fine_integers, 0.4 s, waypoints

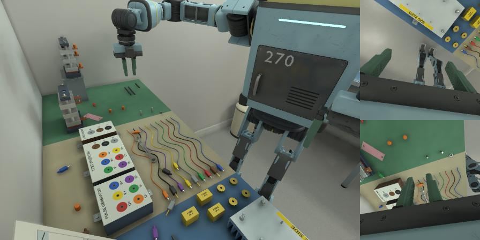R 335 -575 229, 0 0 -100, -91 42 0, 25. L 392 181 268, 0 0 -100, 0 -100 0, 110. Base. Camera 822 89 529, -65 -50 -56, -63 77 4
33525,-57511,22859,16854,-26499,74,2490,39185,18069,26816,31403,11,21,11000,0,0,0

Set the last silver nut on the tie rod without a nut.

33639,-57604,22761,16851,-26493,47,2490,39305,17969,26779,31414,10,-2,11000,-1901,2541,-17
